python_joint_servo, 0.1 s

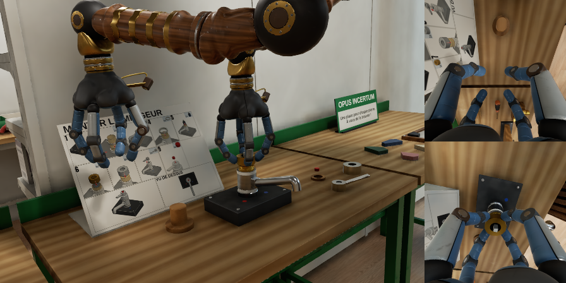R joints 20 49 -112 85 48 -71 -60, 495 54 145, 0 0 -100, -78 63 0, 42, tips 0 -30 179, 31 0 178, 0 31 178, -31 0 178. L joints 13 9 4 92 -1 -101 23, 589 387 219, 0 0 -100, -77 -64 0, 65, tips 0 43 179, 43 0 178, 0 -42 179, -43 0 179. Torso joints 721. Base. Camera -145 758 427, 72 -66 -24, -69 -72 -7
right.servo_j([0.351, 0.849, -1.946, 1.485, 0.833, -1.233, -1.052])
right.gripper.move(0.042)
right.move_thumb(0.000, -0.030, 0.179)
right.move_index(0.031, 0.000, 0.178)
right.move_middle(0.000, 0.031, 0.178)
right.move_ring(-0.031, 0.000, 0.178)
left.servo_j([0.225, 0.162, 0.064, 1.605, -0.009, -1.766, 0.402])
left.gripper.move(0.065)
left.move_thumb(0.000, 0.043, 0.179)
left.move_index(0.043, 0.000, 0.178)
left.move_middle(0.000, -0.042, 0.179)
left.move_ring(-0.043, 0.000, 0.179)
torso.move(0.721)
base.move(0.000, 0.000, 0.000)

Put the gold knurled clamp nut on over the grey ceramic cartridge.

right.servo_j([0.349, 0.844, -1.948, 1.473, 0.829, -1.224, -1.056])
right.gripper.move(0.027)
right.move_thumb(0.000, -0.010, 0.168)
right.move_index(0.005, 0.000, 0.164)
right.move_middle(0.000, 0.000, 0.162)
right.move_ring(-0.001, 0.002, 0.161)
left.move_middle(0.000, -0.043, 0.179)
